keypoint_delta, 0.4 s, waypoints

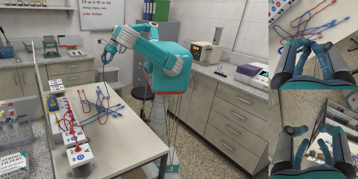R -122 404 1641, -29 96 -3, 9 0 -100, 34, tips 0 -24 124, 24 0 123, 0 24 123, -24 0 123. L -183 354 1136, -40 91 -6, -57 -20 80, 3, tips 0 2 119, 14 0 121, 0 -15 121, -6 0 121. Base. Camera 649, 2 44 90, 100 -4 0

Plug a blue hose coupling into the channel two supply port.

R500500500499500504500500495i500500500m500500500r500500500 L461551411508501457498490461t500481484i469500475m500531475r533500468 B500500500
